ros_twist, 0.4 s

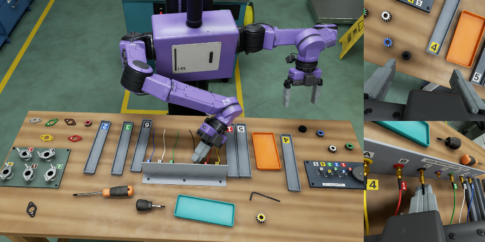R 540 -57 39, 55 -62 -55, -10 -71 69, 3. L 419 331 154, 37 0 -93, 0 -100 0, 94. Base. Camera 1093 -172 950, -62 7 -78, 12 99 0

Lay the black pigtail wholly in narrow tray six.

right_twist: {linear: {x: -0.013, y: 0.003, z: 0.045}, angular: {x: 0.13, y: 0.03, z: -0.03}}
right_gripper: {position: 0.000}
left_twist: {linear: {x: 0.000, y: 0.000, z: 0.000}, angular: {x: 0.00, y: 0.00, z: 0.00}}
left_gripper: {position: 0.094}
cmd_vel: {linear: {x: 0.000, y: 0.000}, angular: {z: 0.000}}
